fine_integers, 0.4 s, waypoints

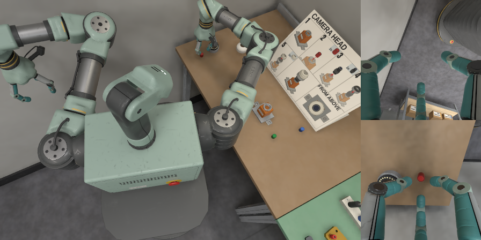R 574 -293 880, 0 0 -100, 21 98 0, 38, tips 0 -27 147, 23 14 147, -23 14 147. L 322 359 1079, 1 0 -100, -27 -96 -1, 81, tips 0 49 146, 42 -24 146, -42 -24 146. Base. Camera -168 -63 1781, 39 -6 -92, -15 -99 0
57411,-29281,88035,-3300,-31206,41,3820,0,-2696,14667,2348,1366,14691,-2350,1366,14692,32184,35941,107850,-31070,4313,-75,8124,0,4889,14621,4205,-2412,14636,-4209,-2409,14636,0,0,0

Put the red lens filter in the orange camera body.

57431,-29364,84586,-3298,-31259,-78,2144,0,-1828,14669,1535,882,14702,-1537,883,14703,32200,35930,107845,-31068,4315,-67,8176,0,4899,14625,4227,-2443,14625,-4231,-2439,14626,-5,-1,2
